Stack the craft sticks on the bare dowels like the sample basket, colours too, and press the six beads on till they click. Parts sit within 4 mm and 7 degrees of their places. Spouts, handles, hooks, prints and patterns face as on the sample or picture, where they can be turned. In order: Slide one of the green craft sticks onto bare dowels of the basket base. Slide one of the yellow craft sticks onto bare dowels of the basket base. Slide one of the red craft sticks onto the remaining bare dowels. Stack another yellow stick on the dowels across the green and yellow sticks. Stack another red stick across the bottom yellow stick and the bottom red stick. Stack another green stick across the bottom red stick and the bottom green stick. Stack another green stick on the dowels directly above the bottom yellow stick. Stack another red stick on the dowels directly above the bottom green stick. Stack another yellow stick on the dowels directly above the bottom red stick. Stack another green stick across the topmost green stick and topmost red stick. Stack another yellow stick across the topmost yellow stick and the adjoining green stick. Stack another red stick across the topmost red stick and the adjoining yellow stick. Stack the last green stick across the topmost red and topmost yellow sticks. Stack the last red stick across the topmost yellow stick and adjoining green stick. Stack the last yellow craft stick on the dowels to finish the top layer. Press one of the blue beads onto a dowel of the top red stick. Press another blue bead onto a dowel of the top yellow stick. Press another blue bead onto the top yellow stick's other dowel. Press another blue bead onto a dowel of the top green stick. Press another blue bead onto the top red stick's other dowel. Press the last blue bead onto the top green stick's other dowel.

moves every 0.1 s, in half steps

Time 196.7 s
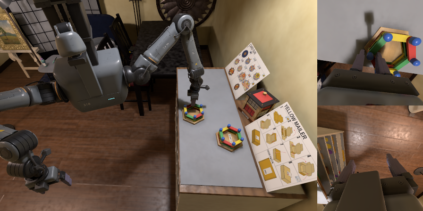C548 R381684304500600500404500471094e316600337 L548734463500600501494501400034e522594475

L500468500500500500540
L496442499500500500540
L490424498500500500540
L488442497500500500540
L489472495498500500540
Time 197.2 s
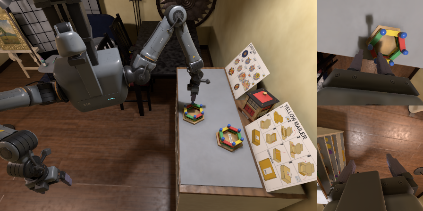C548 R381685304500600500404500471094e316600337 L546720463501600501494501400048e511583474

L491488496500500500540
L492488498500500500532e477512550
L495488497e461542604
L492488498e459570622
L490488498e462592618
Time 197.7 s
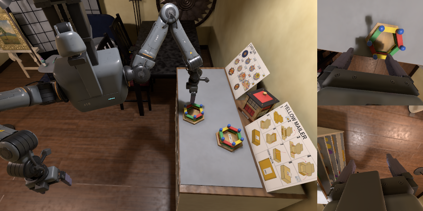C548 R381685304500600500404500471094e316600337 L544717462501600500495500400094e503590492

L490488498e469614608
L490488499e475624591
L490488498e485602560
L491488496e492570533
L490488498e495556521
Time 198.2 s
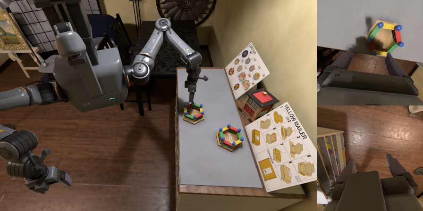C548 R381685304500600500404500471094e316600337 L541713461501600500494500400094e496617513

L486482497500498502500e495564521
L483478494e494554517
L486486497502500500500e499526506
L496496499e504512501
Le504502499
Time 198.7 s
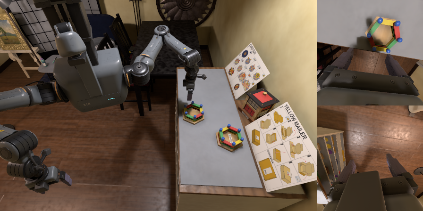C548 R381685304500600500404500471094e316600337 L538709460501600501495501400094e495628517

hold
hold
hold
hold
hold
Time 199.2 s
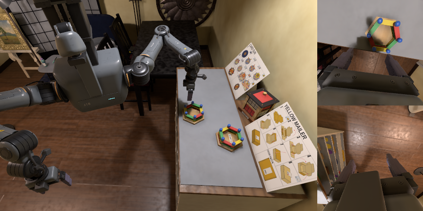C548 R381685304500600500404500471094e316600337 L539709460500600501495501400094e495628516

hold
hold
hold
hold
hold
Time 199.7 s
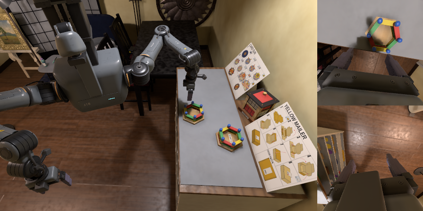C548 R381685304500600500404500471094e316600337 L539709460500600501495501400094e495628516

done
